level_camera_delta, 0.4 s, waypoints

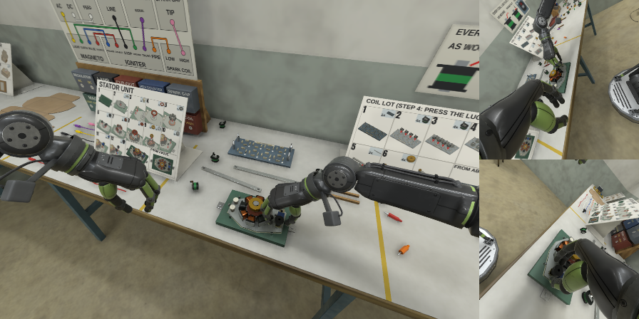R 111 518 334, 0 100 1, -97 -1 23, 31, tips 15 24 124, 24 70 126, 6 70 125, -9 40 65, -21 38 58. L -218 376 277, -1 100 -1, -96 -1 -27, 24, tips 15 -27 124, 24 -66 125, 6 -66 126, -10 -41 66, -21 -39 60. Base. Head 6 41. Camera 1381, 0 66 75, 100 0 0

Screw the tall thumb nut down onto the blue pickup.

R499502498500416499501t500500500i500500500m500500500r500501502l500501501 L500500500500500500501t500501500r500500499l500500500 B500500500 E501500
